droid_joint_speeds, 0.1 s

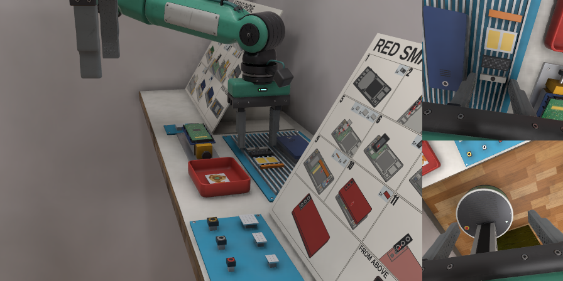R joints 50 43 -74 133 -120 100 -96, 368 -146 256, 0 0 -100, 0 -100 0, 110. L joints 34 26 -53 76 42 -82 -43, 589 210 31, 0 0 -100, -98 -19 0, 52. Torso joints 846. Camera 482 -724 356, 2 94 -33, 100 -2 0

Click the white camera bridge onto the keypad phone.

[0.00, 0.00, 0.00, 0.00, 0.00, 0.00, 0.00, 0.00, -0.01, -0.03, 0.00, -0.05, -0.01, 0.02, 0.02, 0.52, 0.000]
